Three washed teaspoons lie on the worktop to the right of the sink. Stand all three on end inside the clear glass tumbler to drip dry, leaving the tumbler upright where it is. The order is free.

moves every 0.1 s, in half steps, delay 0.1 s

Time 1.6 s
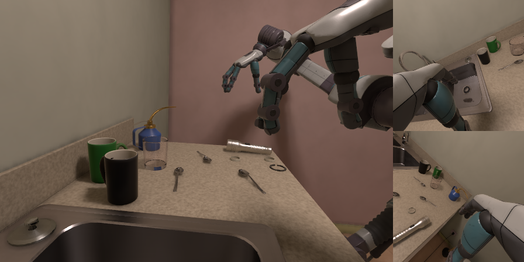C513 R551504486499600500403499476119t521486652i530630654m506630655e647466583 L544509325500600499597501524119t522514652i530370654m506370654e647511268

hold
Li499500500m500502500
L500500500i497500500m500524498
Li494500500m500554482
R500500500 Li493500499m502568454
Lm503550448
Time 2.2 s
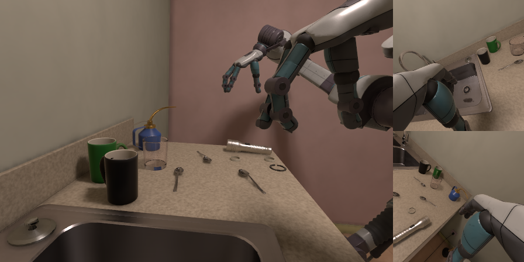C513 R551504486499600500403499476119t521486652i530630654m506630655e647466583 L544509325500600499597501524103t522514652i526371653m505409646e647511268

Lm502523461
hold
Lm500502492
Li499501500m500500494
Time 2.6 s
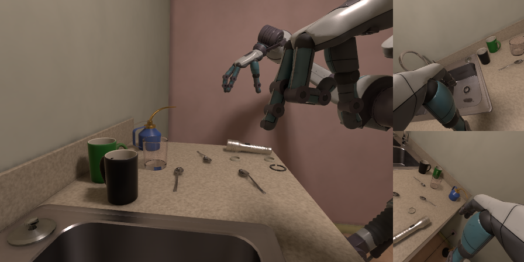C513 R551504486499600500403499476119t521486652i530630654m506630655e647466583 L544509325500600499597501524083t522514652i522374654m508446598e647511268

R502496504 L499502503t500497501i499504500
R507492510 L501504506t500493501i500507500
R514480524 L500512513t500490501i500507499
R524468540 L502520521500498500500t500489501i500507499
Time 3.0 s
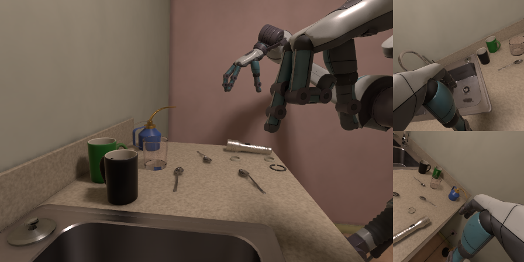C513 R552503487499600500403499476119t521486652i530630654m506630655e647467584 L544510326500600499597501524075t522509653i521382656m508445593e647511268

R532454556 L501530533t500490500i500507499
R539446566 L502538541500496500500t500489500i500508500
R540446567 L501546548t500489500i500510497
R536452560 L500552551500496500500t500490499i501511491
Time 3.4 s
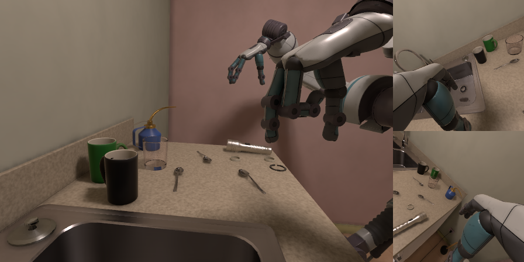C513 R559493499498600499403498476119t521486652i530630654m506630655e651479589 L544516333499600499597501526056t522496653i522392655m508445593e645514269

R526464545 L500554554t500490493i502511485
R517474530 L500554555500496500500t501489487i502509484e478516513
R510486515 L502556555t502490483i502509489
L501554553502496499500t502494487i502509495
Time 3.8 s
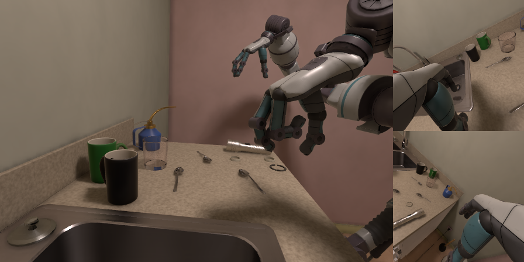C513 R563486507499600499403499476119t521486652i530630654m506630655e651489592 L545527344499600499596501528035t523481645i524407638m508445593e641518271

L502554555t501494492i501510499
L500554555t500492496i501505500
L500554555500498500500t500490498i501504500
L501556557500496500500t500492499i500502500e469520524
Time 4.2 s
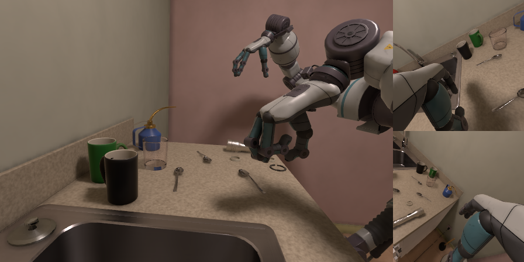C513 R564486507499600500403499476119t521486652i530630654m506630655e652489592 L545538355500600500596500529021t524473634i526416635m508445593e636523275

L502556555500496500500t500499500
L502552555500496500500t501501499i501506498m500500498
L501552553t500502500i500501500m501500500
L500552551500498500500t500497500i500499500m500500501
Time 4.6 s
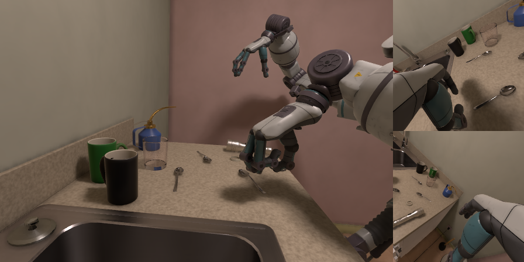C513 R564486507499600500403499476119t521486652i530630654m506630655e652489592 L545549366500600500595500532016t524469633i526420635m508445592e630528280

L501546542500498500500t500497500i500501500m500500501
L502536535500496500500t500492498i501507497m500500496
L501524524t500499500i500499500m500501500e485508514
L502516517t500500501m500500501
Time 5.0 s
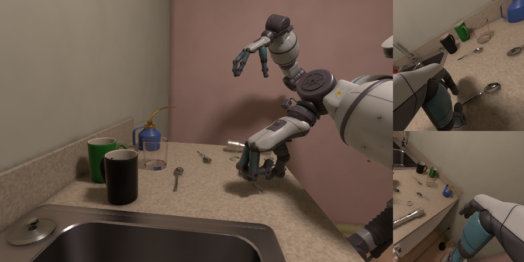C513 R564486507499600500403499476119t521486652i530630654m506630655e652489592 L545558374500600500594500534009t524464632i527423633m508445591e625533285

L501508506
hold
L500500500
hold
hold
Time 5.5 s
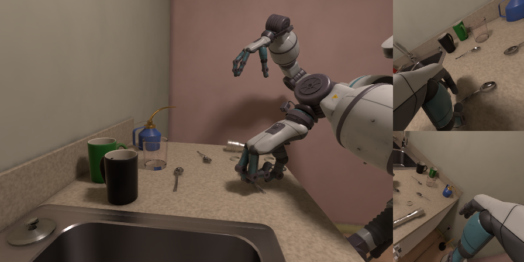C513 R564486507499600500403499476119t521486652i530630654m506630655e652489592 L545559376500600500594500534013t524465634i526418635m508445593e623534286

L500502500
L500506500
L502510499500498500500
L502512499
L502512499
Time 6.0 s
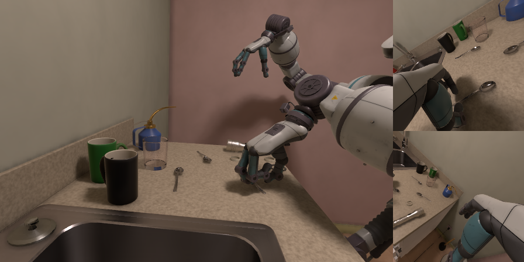C513 R564486507499600500403499476119t521486652i530630654m506630655e652489592 L545560376500600500594500535013t524465634i526418635m508445593e623534286

L502512499499498498500
L502512499
L502512499
L500512500
